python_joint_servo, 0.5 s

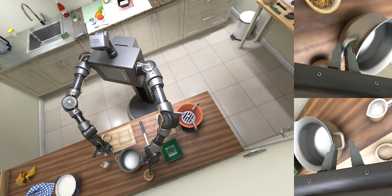R joints 93 -4 -121 61 -35 6 -24, 681 68 156, 33 37 -87, 20 -93 -32, 26. L joints 91 38 -126 67 -32 28 -34, 651 321 102, 16 -43 -89, 19 -87 45, 10. Torso joints 799. Base. Camera 619 575 1348, -35 -28 -89, -29 94 -18
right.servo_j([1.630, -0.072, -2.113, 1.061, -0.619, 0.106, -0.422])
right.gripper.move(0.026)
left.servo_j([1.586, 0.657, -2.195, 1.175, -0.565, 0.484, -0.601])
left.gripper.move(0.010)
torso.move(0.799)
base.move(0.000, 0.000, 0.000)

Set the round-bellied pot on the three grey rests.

right.servo_j([1.545, -0.136, -2.129, 0.940, -0.593, 0.089, -0.427])
left.servo_j([1.588, 0.660, -2.193, 1.183, -0.563, 0.476, -0.598])
left.gripper.move(0.000)
